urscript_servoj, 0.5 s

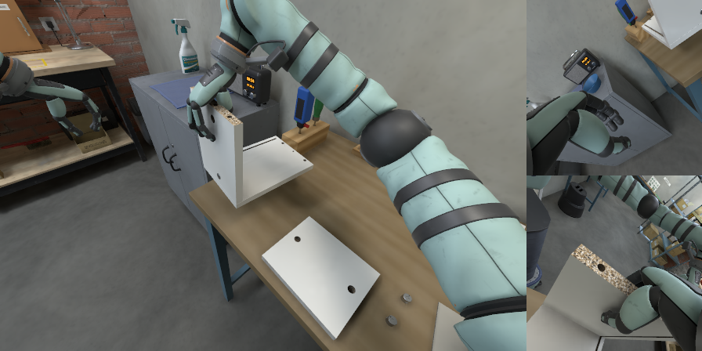R joints 100 35 -42 71 147 -121 2, 527 -25 233, 2 -10 -99, -21 97 -11, 11, tips 10 27 103, 18 49 105, 3 53 105. L joints 91 56 -47 56 126 -94 -1, 669 256 187, 0 0 -100, -66 75 0, 18, tips 13 -24 105, 20 -55 105, 6 -55 105. Torso joints 195. Base. Head -14 32. Camera 181 -21 440, 70 -21 -68, -24 -97 5
servoj([1.7371, 0.6182, -0.7330, 1.2337, 2.5600, -2.1199, 0.0365]) # right
rq_move(220) # right
set_thumb([0.010, 0.027, 0.103]) # right
set_index([0.018, 0.049, 0.105]) # right
set_middle([0.003, 0.053, 0.105]) # right
servoj([1.5914, 0.9832, -0.8245, 0.9841, 2.1922, -1.6437, -0.0154]) # left
rq_move(199) # left
set_thumb([0.013, -0.024, 0.105]) # left
set_index([0.020, -0.055, 0.105]) # left
set_middle([0.006, -0.055, 0.105]) # left
set_torso([0.195])
set_base([0.000, 0.000, 0.0000])
set_head([-0.2448, 0.5629])

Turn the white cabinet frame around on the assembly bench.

servoj([1.7921, 0.7517, -0.7873, 1.3121, 2.4010, -1.9744, 0.3672]) # right
rq_move(255) # right
set_thumb([0.016, 0.050, 0.094]) # right
set_index([0.017, 0.033, 0.097]) # right
set_middle([0.004, 0.042, 0.101]) # right
servoj([1.5887, 0.9824, -0.8247, 0.9839, 2.1908, -1.6415, -0.0173]) # left
set_thumb([0.013, -0.024, 0.104]) # left
set_index([0.020, -0.054, 0.105]) # left
set_torso([0.196])
set_base([0.000, 0.000, 0.0001])
